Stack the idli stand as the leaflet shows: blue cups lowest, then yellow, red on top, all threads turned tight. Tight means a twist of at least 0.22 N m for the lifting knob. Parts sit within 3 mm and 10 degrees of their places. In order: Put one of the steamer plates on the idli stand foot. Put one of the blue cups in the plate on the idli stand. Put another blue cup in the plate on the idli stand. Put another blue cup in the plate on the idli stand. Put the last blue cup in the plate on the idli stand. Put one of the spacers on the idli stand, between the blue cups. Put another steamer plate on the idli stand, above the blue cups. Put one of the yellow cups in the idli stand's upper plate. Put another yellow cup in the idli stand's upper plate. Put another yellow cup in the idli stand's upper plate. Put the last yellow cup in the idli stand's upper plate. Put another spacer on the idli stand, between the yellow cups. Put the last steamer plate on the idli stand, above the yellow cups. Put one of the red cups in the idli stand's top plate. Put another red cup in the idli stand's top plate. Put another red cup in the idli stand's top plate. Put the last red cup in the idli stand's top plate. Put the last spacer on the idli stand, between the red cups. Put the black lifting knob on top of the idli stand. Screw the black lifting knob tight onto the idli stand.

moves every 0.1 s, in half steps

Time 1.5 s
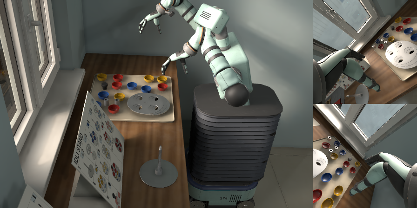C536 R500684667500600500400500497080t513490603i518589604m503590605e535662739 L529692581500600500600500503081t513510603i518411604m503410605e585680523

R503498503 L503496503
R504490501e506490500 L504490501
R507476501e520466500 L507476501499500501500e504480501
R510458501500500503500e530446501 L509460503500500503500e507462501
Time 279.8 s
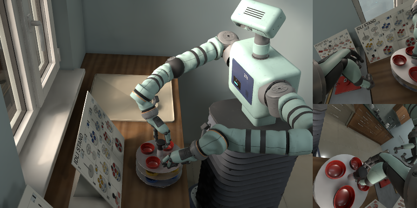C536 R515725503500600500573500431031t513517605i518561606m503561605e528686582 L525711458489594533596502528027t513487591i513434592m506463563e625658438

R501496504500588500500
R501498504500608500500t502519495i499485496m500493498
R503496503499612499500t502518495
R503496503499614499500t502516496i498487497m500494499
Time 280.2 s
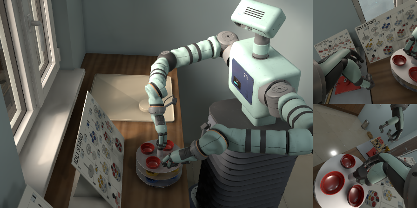C536 R515725503500600501506501400028t512519604i519560606m503559605e520686598 L525710458489594533596502528027t513487591i513434592m506463563e625658438

R503498503497614500500t502514497i498488497m501495499
R503498503499612501500t502513497
R501496501500612500500t502512498i499489498m501496499
R501498501500614500500t502511498i499490498
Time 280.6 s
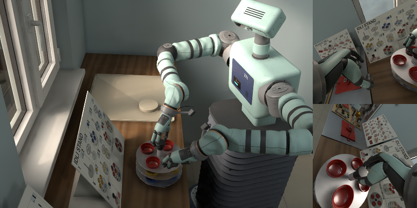C536 R515725502501600501429501430029t512518604i518560606m503560605e521676593 L525711458489594533596502528027t513487591i513434592m506463563e625658438

R501496501499610501500t502510498
R503496503500570503500t502510498i499491498m500497499
R503496503500528503500t502508499i499493499
R503496503501510501500t501503500i500497500m500499500
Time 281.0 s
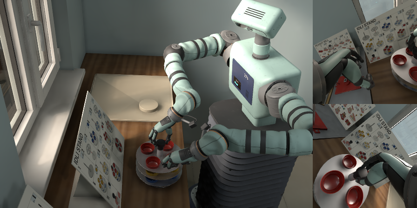C536 R515725502501600500403500475029t513518605i518560606m503559605e527671583 L525711458489594533596502528027t513487591i513434592m506463563e625658438

R501496504501506501500t500499500i500501500m500501500
R503498503500504500500t500499500i500501500
Rt500498500i500502500m500502500
Rt500498500i500502500m500503500
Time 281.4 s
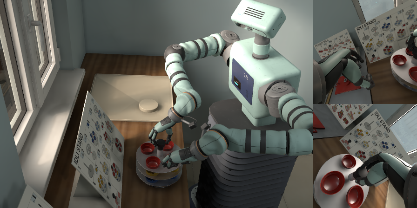C536 R515725502500600500402500479033t513516605i518562606m503561605e528671582 L525711458489594533596502528027t513487591i513434592m506463563e625658438

Rt500495500i500505500m500505500
Rt500497500m500505500
hold
R500496503499496501500m500501500
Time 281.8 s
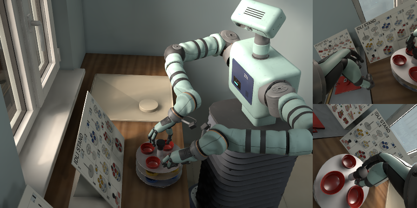C536 R515725502500600500402500479041t512513605i518567606m503566605e528671582 L525711458489594533596502528027t513487591i513434592m506463563e625658438

R503496503499458501500i500500499
R504496504500414500500
R501496507500392500500
R500496506500386500500
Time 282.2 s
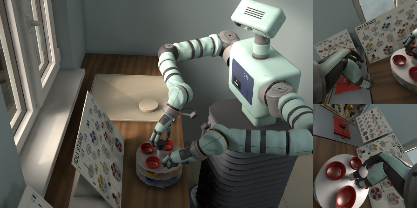C536 R515725503500600501434501425041t512512605i518566605m503566605e521676593 L525711458489594533596502528027t513487591i513434592m506463563e625658438

R501496504500386500500
R500496503499386499500
R500498503499386499500
R500496503497386500500
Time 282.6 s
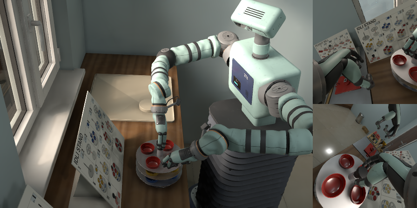C536 R515725503499600501515501401041t512512605i518566605m503566605e520685598 L525711458489594533596502528027t513487591i513434592m506463563e625658438

R500496503499386499500
R501498501499392499500t500503500i500498501m500497500
R504498501499426499500t500505500i500495501m500495500
R506496503500466500500t500506500i500495500m500495500
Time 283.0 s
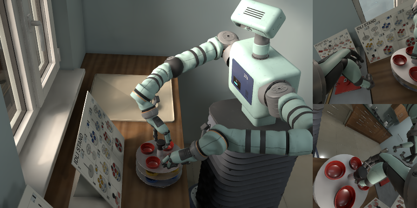C536 R515725503500600500570499429037t513514605i518565606m503564605e527686583 L525711458489594533596502528027t513487591i513434592m506463563e625658438

Rt500505500i500494500m500495500
Rt500503499i500497499m500499499
Rt501509498i499494499m500498499
R501498504500506500500t502516496i499489497m501495498
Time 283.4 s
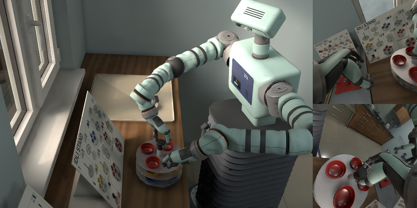C536 R515725503500600500573500431030t512518604i518561605m503561605e528685582 L525711458489594533596502528027t513487591i513434592m506463563e625658438

R503496503500544500500t502520494i499486496m501493498
R503496503501588501500t502519495
R501496504499608501500t502520495
R501496504497612500500
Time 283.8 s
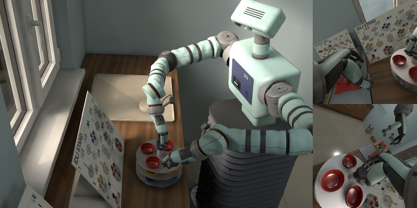C536 R515725503499600501516501401028t512519604i518560605m504560605e521687595 L525710458489594533596502528027t513487591i513434592m506463563e625658438

R503498503497612500500i499486497
R503498503499612499500m500493498
R501496501499614499500
R501498501499614501500t503517496i499486497
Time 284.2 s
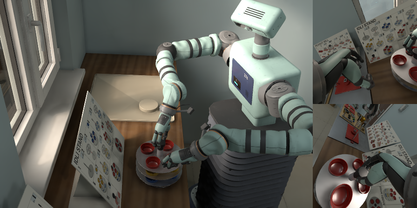C536 R515725502501600500436501423028t512520604i518561605m504561605e520676596 L525711458489594533596502528027t513487591i513434592m506463563e625658438

R500498503500614503500t503516496i500487497
R500496503501608501500t503515496i500488497m500494498
R500496503500570503500t502514497m500494499
R500496503500528503500t502511497i499491498m500496499
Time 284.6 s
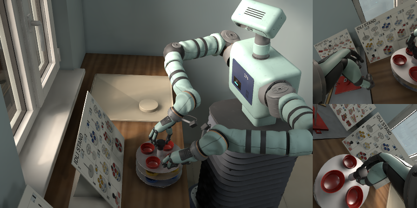C536 R515725502500600499403500475028t512519604i519560605m503560605e527669583 L525711458489594533596502528027t513487591i513434592m506463563e625658438

R501496504501510501500t501505500i499497500m500498500
R501496504500508500500t501500500i500501500m500501500
Rt500499500i500502500m500502500
Rt500499500i500502500m500502500
Rt500498500i500502500m500503500
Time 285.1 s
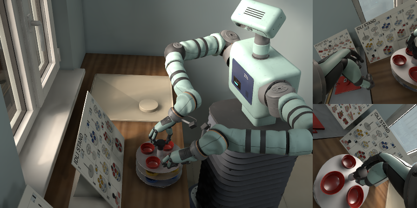C536 R515725502500600499402500479033t512517605i519562605m503562605e528669582 L525711458489594533596502528027t513487591i513434592m506463563e625658438

Rt500495500i500504500m500505500
Rm500503500
Rt500497500i499502500m500502500
R503498503500492500500
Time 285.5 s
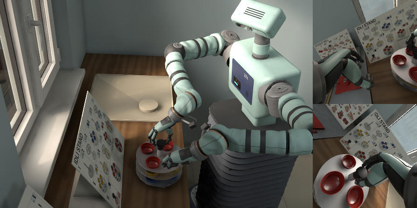C536 R515725502500600499402500479040t512513605i519566606m503566605e528669582 L525711458489594533596502528027t513487591i513434592m506463563e625658438

R503498503500452500500
R501498504501410499500
R500498506501392499500e464538574
R500498506500386500500
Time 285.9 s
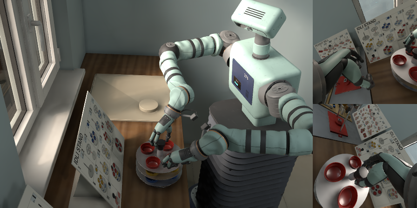C536 R515726503501600501428501430041t512512605i518566606m503566605e521674593 L525711458489594533596502528027t513487591i513434592m506463563e625658438

R501496504497384500500
R500496503499386499500
R499496501499388499500
R500496503499386499500
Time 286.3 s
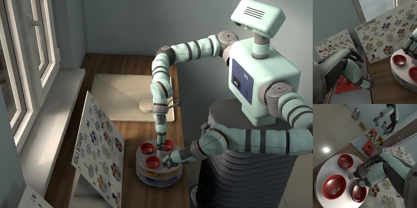C536 R515725503499600502506502400041t512512605i518566606m503566605e520683598 L525711458489594533596502528027t513487591i513434592m506463563e625658438

R500498503499386499500
R501498501499392499500t500504500i500497500m500497500
R506496503499430499500t500506500i500494500m500495500
R507496504499470499500
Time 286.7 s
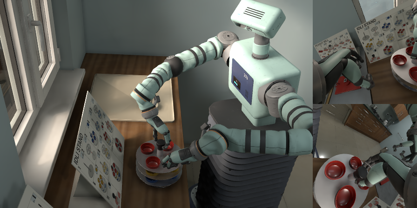C536 R515725503500600500571500430036t512515605i518563606m503564605e528685583 L525711458489594533596502528027t513487591i513434592m506463563e625658438

Rt500505500i500495500m500495500
R503496506501498501500t501505499i500497499m500499500
Rt501512497i500492498m500498499
R503498503500508500500t502517495i500488497m500495498
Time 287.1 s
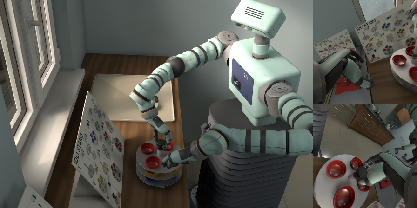C536 R515725503500600500574500433030t512518604i518561605m503561605e529685581 L525711458489594533596502528027t513487591i513434592m506463563e625658438

R501496501501550501500t502518495
R501496504501592501500t502519495i499487497m500494498
R501496504499610501500t502520495i499486497
R503496503497612500500
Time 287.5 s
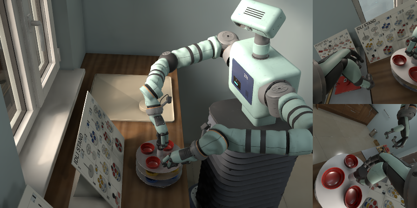C536 R515725503499600502536502407028t512520604i518561605m503560605e521685595 L525711458489594533596502528027t513487591i513434592m506463563e625658438

R503498503497614500500t502519495
R503498503497614500500t502518495i499487496
R501498501499614501500t502516496i498488497m501495499
R501498501500614500500t503514496i498489497
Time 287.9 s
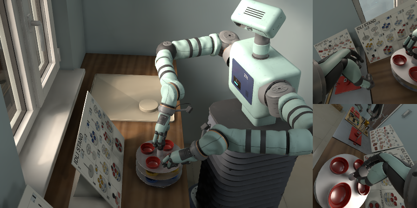C536 R515726502501600501443501418028t511520604i519560605m503561605e520674596 L525711458489594533596502528027t513487591i513434592m506463563e625658438

R500496503500614503500t503514497
R500496503500606503500
R500496503500566503500t502516496i499487497
R500496503501526501500t501513497i500490498m500496499
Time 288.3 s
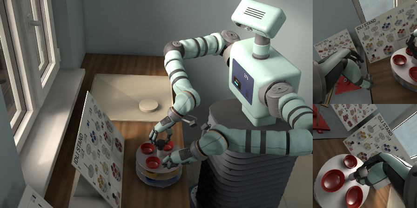C536 R515726502500600500404500474028t512519604i518560605m504560605e527667583 L525711458489594533596502528027t513487591i513434592m506463563e625658438

R501496504501510501500t501504500i500497500m500499500
R501496504501506501500t501500500i500501500m500501500
R501496504500504500500t500499500i499502500m500502500
Rt500499500i499502500m500502500
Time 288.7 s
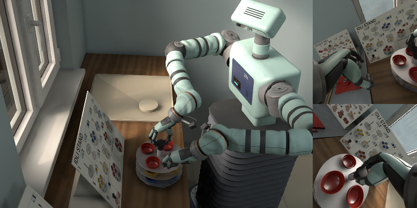C536 R515725502500600500402500479031t513518605i518562606m504561605e528667581 L525711458489594533596502527027t513487591i513434592m506463563e625658438

Rt500498500i500502500m500503500
Rt500496500i500504500m500504500
Rm500502500
Rt500496500i500502500m500501500
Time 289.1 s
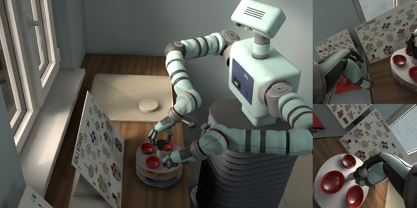C536 R515725503500600500402500479038t512515605i518566606m503565605e528667581 L525711458489594533596502528027t513487591i513434592m506463563e625658438

R501498501500492500500t500498500m500501500
R501498501500452500500e479508533
R501498504500410500500
R500496506499390501500
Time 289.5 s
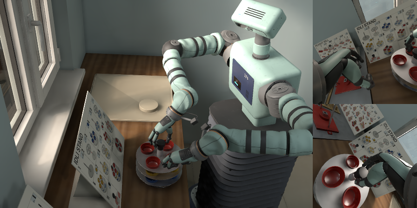C536 R515726502500600501415501447040t512513605i518566605m503566605e524669588 L525711458489594533596502528027t513487591i513434592m506463563e625658438

R500496506499386499500
R501496504499384499500
R501496501499386499500
R501496501499386499500
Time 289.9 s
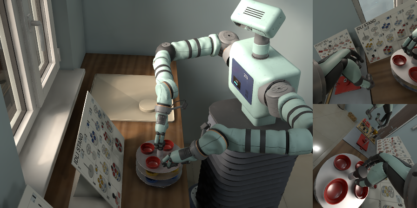C536 R515725503500600502485502401041t512513605i518566606m503566605e519679599 L525711458489594533596502528027t513487591i513434592m506463563e625658438

R501498501499386499500
R500498503499386499500
R501498504499392499500t500503500i500497500m500498500
R506496503499428499500t500506500i500495500m500495500
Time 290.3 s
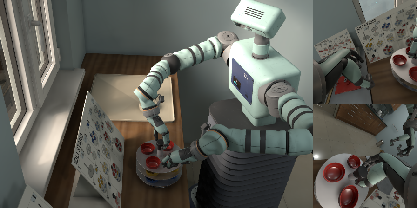C536 R514725503500600500564501424040t512513605i518566606m503566605e526685586 L525711458489594533596502528027t513487591i513434592m506463563e625658438

R506496503500470500500i500495500
Rt500505500i500495500m500495500
Ri500498499m500499500
R503498506500500500500t501510498i500493499m500498500
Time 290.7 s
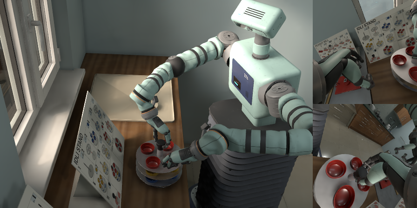C536 R515725503500600500574500433031t512517605i518562606m503561605e529684581 L525711458489594533596502528027t513487591i513434592m506463563e625658438

R501498504500508500500t502517495i499488497m500496498
R500496503500548503500t502519494i499486497m500494498
R503496503500592503500t502520494i499485496m500492498
R501496504497610500500
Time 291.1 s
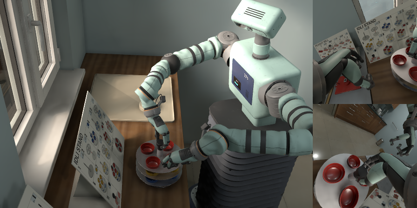C536 R515726503499600501555502416028t513519604i518561605m503560604e523686592 L525711458489594533596502528027t513487591i513434592m506463563e625658438

R503496503497614500500
R503498503499614499500t501519495m501494498
R501498501499614499500
R501496501497614500500t502517496i499487497
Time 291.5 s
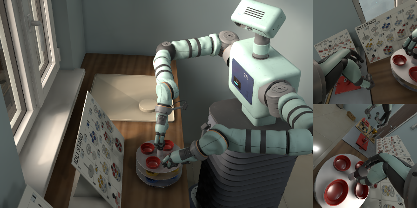C536 R515726503500600501463501407028t512519604i518560605m504560605e519675598 L525711458489594533596502528027t513487591i513434592m506463563e625658438

R501496501499614501500t502516496i499488497m500495499e526446442
R500496503499614501500
R500496503500606503500t502515496i499489498
R500496503500568503500
